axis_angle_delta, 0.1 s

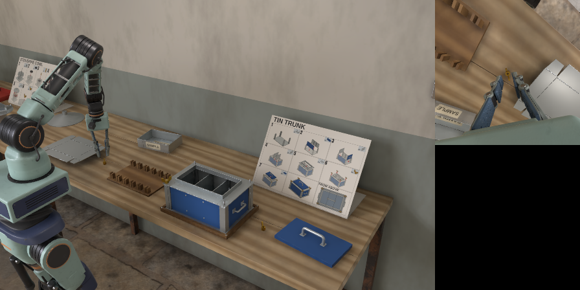R 485 205 68, 0 0 -100, -76 65 0, 26. Base. Camera -611 -1253 972, 72 53 -45, 58 -81 -3

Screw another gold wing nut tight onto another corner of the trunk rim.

position: -0.1 0.0 -0.9
base: 0.0 0.0 0.0
